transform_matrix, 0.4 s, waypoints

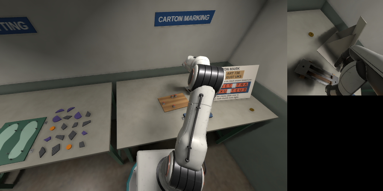R 661 -359 94, -18 -5 -98, 12 -99 3, 46, tips 21 20 176, 22 113 178, 9 62 105, -14 57 94, -30 56 85. Base. Camera 21 151 729, 67 -3 -74, -5 -100 0
matrix: 0.975 0.123 -0.184 0.661 0.115 -0.992 -0.051 -0.359 -0.189 0.029 -0.982 0.094; gripper: 0.046; thumb: 0.021 0.020 0.176; index: 0.022 0.113 0.178; middle: 0.009 0.062 0.105; ring: -0.014 0.057 0.094; little: -0.030 0.056 0.085
base: 0.000 0.000 0.000

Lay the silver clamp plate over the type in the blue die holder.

matrix: 0.944 0.287 -0.165 0.677 0.278 -0.958 -0.072 -0.364 -0.179 0.022 -0.984 0.075; gripper: 0.047; little: -0.030 0.056 0.084
